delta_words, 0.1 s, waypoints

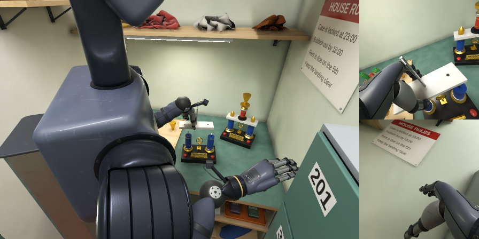R 294 464 379, 81 54 22, 52 -84 14, 96, tips 15 -12 123, 21 106 124, 4 106 125, -13 107 122, -28 104 102. L 73 590 845, 23 97 1, -2 1 -100, 52, tips 14 -13 124, 23 -80 125, 6 -80 125, -10 -42 56, -22 -42 51. Base. Camera 1602, -1 55 83, 100 1 0

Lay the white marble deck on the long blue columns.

R right 0 tipaway 0t500500500i500500500m500500500r500500500l500500500 L right 19 down 8 near 11 cw 3 close 14t503470494i499514498m500516496r500500500l501501501 B500500500
